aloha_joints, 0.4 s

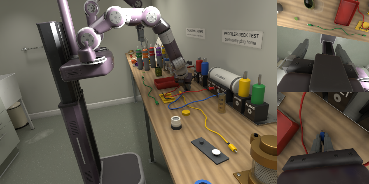R joints 0 61 23 75 95 24 42, 569 -96 871, 35 40 -85, 74 -67 -1, 14. L joints 2 3 10 120 0 48 -2, 362 201 1169, 0 0 -100, 0 -100 0, 94. Torso joints 821. Base. Camera 187 -1103 1293, 7 93 -36, 98 -13 -13
[0.040, 0.050, 0.172, 2.087, -0.001, 0.832, -0.039, 1.00, -0.009, 1.068, 0.404, 1.310, 1.665, 0.411, 0.728, 0.15, 0.821, 0.000, 0.000, 0.000]

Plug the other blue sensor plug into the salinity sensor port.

[0.039, 0.050, 0.172, 2.087, -0.001, 0.832, -0.039, 1.00, -0.009, 0.980, 0.379, 1.397, 1.608, 0.410, 0.791, 0.00, 0.821, 0.000, 0.000, 0.000]
